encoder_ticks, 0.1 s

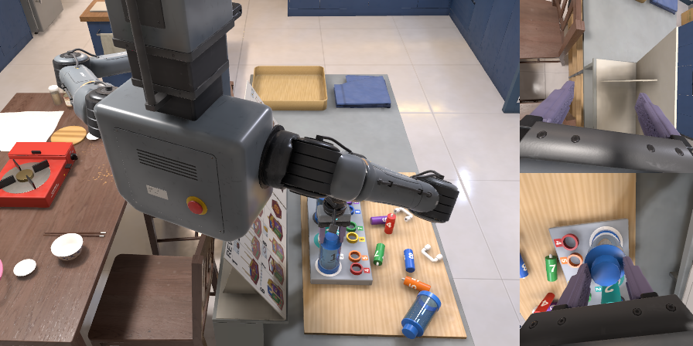R joints 49 48 -84 107 -73 -33 116, 343 -224 183, 0 0 -100, -45 89 0, 50. L joints 76 63 -86 96 -48 -12 -46, 609 327 389, 52 -22 -83, 19 -91 36, 94. Torso joints 666. Base. Camera -638 -470 1304, 68 34 -65, 43 -90 -2
2604,2592,1094,3270,1221,1675,3371,50,2911,2762,1073,3144,1503,1913,1527,94,666,0,0,2048

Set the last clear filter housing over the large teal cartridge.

2632,2599,1080,3293,1206,1689,3399,50,2911,2760,1072,3143,1505,1912,1526,94,666,0,0,2048
